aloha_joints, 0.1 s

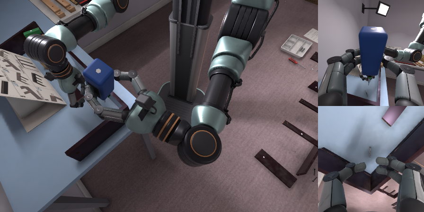R joints 15 -4 86 -4 -101 162, 499 -209 976, 0 0 -100, -95 -31 0, 20, tips 0 -19 130, 12 18 131, -12 18 131. L joints 31 -1 58 99 -99 4, 543 2 1226, -16 -97 18, -98 17 6, 35, tips 0 26 145, 12 -26 146, -12 -26 146. Torso joints 935. Base. Camera 688 218 1513, -43 -25 -87, -41 91 -6
[0.542, -0.020, 1.005, 1.726, -1.722, 0.064, 0.28, 0.000, 0.026, 0.145, 0.012, -0.026, 0.146, -0.012, -0.026, 0.146, 0.255, -0.069, 1.503, -0.062, -1.760, 2.833, 0.16, 0.000, -0.019, 0.130, 0.012, 0.018, 0.131, -0.012, 0.018, 0.131, 0.935, 0.000, 0.000, 0.000]

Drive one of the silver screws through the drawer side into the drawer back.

[0.525, -0.043, 1.044, 1.699, -1.708, 0.083, 0.16, 0.000, -0.013, 0.124, 0.012, 0.006, 0.133, -0.012, 0.007, 0.133, 0.243, -0.040, 1.519, -0.028, -1.761, 2.831, 0.16, 0.000, -0.019, 0.130, 0.012, 0.018, 0.131, -0.012, 0.018, 0.131, 0.935, 0.006, 0.022, 0.006]
